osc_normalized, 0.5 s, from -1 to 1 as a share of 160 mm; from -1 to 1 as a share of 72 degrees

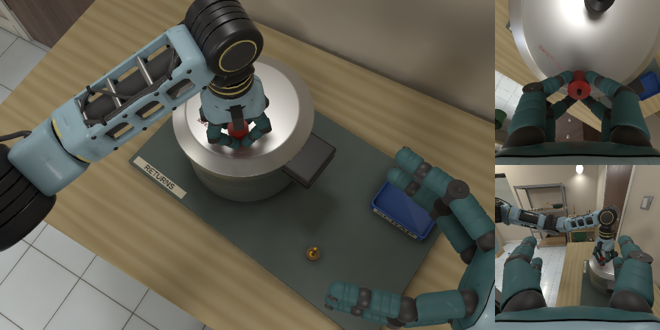R 475 -90 436, -1 100 -7, 100 1 -4, 112, tips 19 -66 131, 19 66 131, -19 66 131, -19 -66 131. L 591 138 212, 0 0 -100, 67 -74 0, 15, tips 19 18 130, 19 -14 131, -19 -6 130, -19 10 130. Base. Camera 344 -61 807, 32 24 -92, 52 -86 -5

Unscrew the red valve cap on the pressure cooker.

[0.000, 0.000, 0.000, 0.000, 0.000, 0.000, -1.00, 0.000, 0.000, 0.000, 0.000, 0.000, 0.000, 0.000, 0.000, 0.000, 0.000, 0.000, 0.000, 0.000, 0.000, 0.000, 0.000, 0.000, 0.000, 1.00, 0.000, -0.059, -0.019, 0.000, 0.079, -0.038, 0.000, 0.091, -0.043, 0.000, -0.093, -0.041, 0.000, 0.000, 0.000]
